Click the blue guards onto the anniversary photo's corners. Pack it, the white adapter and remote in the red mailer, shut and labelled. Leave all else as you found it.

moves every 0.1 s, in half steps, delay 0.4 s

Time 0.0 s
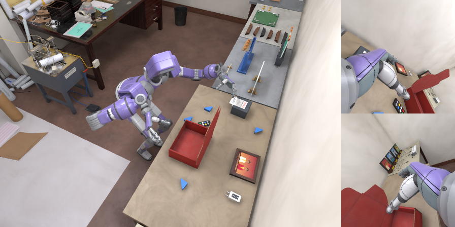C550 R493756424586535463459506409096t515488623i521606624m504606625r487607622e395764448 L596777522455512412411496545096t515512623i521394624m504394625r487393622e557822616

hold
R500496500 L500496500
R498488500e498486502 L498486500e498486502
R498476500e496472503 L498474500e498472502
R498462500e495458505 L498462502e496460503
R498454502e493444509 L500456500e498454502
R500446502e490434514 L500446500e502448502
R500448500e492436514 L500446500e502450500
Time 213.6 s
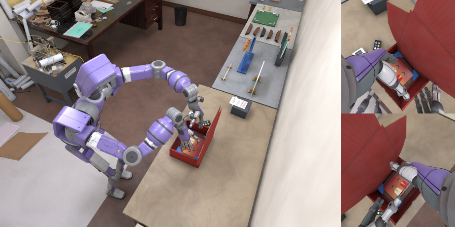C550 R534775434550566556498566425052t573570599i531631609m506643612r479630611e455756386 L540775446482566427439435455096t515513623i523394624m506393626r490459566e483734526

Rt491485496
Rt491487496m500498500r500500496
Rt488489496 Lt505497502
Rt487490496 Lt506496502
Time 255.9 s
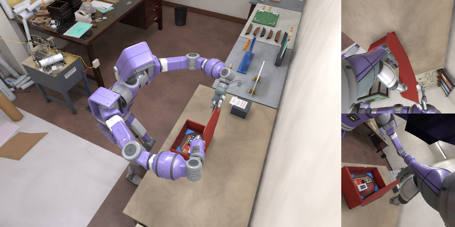C550 R539750392539583539491461592061t515509625i524585626m506585625r490540566e461733377 L566749455464506407507401491062t518493625i523415626m507415625r490460566e538738554

L491508506490502475500t496495500i502502500m500498500r500500497
L490508504490502475500t496497500i502501500m500497501
L494510503492500475500t496499500i502500500m500497501r500499498
L494512503492502475500t495499500r500499499
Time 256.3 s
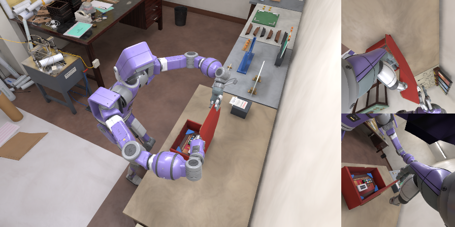C550 R539750392539583539491461592061t515509625i524585626m506585625r490540566e461733377 L564750456464506407491400497054t520488625i522417626m507421624r490460562e536739559

L496514503490502475500t495499500i502499500m500498500r500499501
L496514501490502475500t494499500r500500502
L496516501492502475500i502496500r500500503
L496520501492502475500t494499500
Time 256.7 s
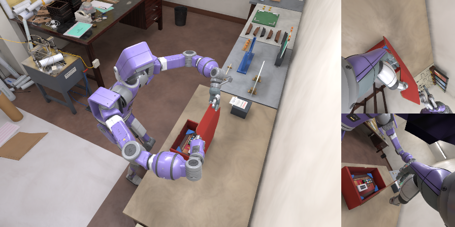C550 R539750393539583539491461592061t515509625i524585626m506585625r490540566e461733377 L562751457464506407478403502057t521490625i521418625m507418625r490459559e533741565

L496524501492502475500r500501502
R500502502 L498530498492502477500
R501512516 L500540498493502481500t494496500i502498500m500503500e490510514
R503524532498498500500 L503550495496502487500m500504500r500500501
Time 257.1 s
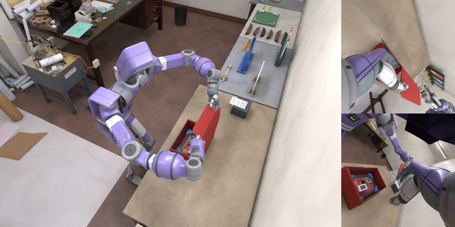C550 R539750393539583539491461592061t515509625i524585626m506585625r490540566e461733377 L561753458464506407460409510058t521491625i521421626m507416625r490459562e531742569

R504528538 L507554495499500496500
R506524534 L509550492503500504500
R507526529 L507534495505500505500t497494500
R511526527i500504500
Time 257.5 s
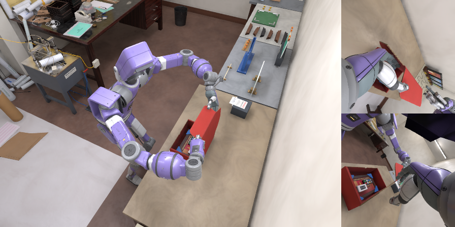C550 R539752395539584539491462592061t515509625i524585626m506585625r490540566e459735376 L561758458464506407450415514060t520494625i522421626m507417625r490460563e529745572

R509516517
hold
R504510501
Rm500497501 Lt497499500i500496500m500495500r500500502
